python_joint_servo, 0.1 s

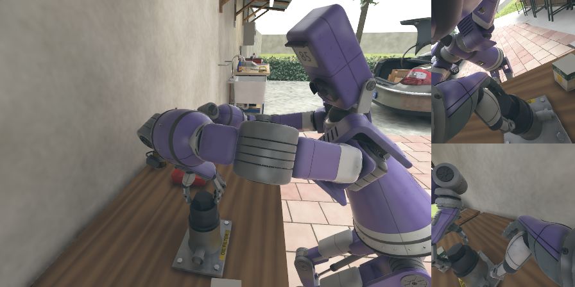R joints 101 11 -55 76 -89 62 -148, 542 162 1056, -47 60 -65, 79 61 0, 75, tips 15 2 125, 21 92 126, 4 92 125, -12 93 122. L joints -24 129 48 84 142 -106 -131, 431 302 1034, 0 -1 -100, 91 42 0, 61, tips 15 -9 124, 22 -84 125, 4 -85 126, -13 -85 122. Torso joints 389. Base. Camera 211 748 1428, 34 -84 -42, -93 -37 -1
right.servo_j([1.761, 0.187, -0.960, 1.321, -1.556, 1.081, -2.581])
right.gripper.move(0.075)
right.move_thumb(0.015, 0.002, 0.125)
right.move_index(0.021, 0.092, 0.126)
right.move_middle(0.004, 0.092, 0.125)
right.move_ring(-0.012, 0.093, 0.122)
left.servo_j([-0.419, 2.260, 0.831, 1.464, 2.471, -1.844, -2.284])
left.gripper.move(0.061)
left.move_thumb(0.015, -0.009, 0.124)
left.move_index(0.022, -0.084, 0.125)
left.move_middle(0.004, -0.085, 0.126)
left.move_ring(-0.013, -0.085, 0.122)
torso.move(0.389)
base.move(0.000, 0.000, 0.000)

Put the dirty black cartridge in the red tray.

right.move_index(0.021, 0.091, 0.126)
right.move_ring(-0.012, 0.092, 0.122)
left.servo_j([-0.444, 2.331, 0.881, 1.522, 2.301, -1.956, -2.620])
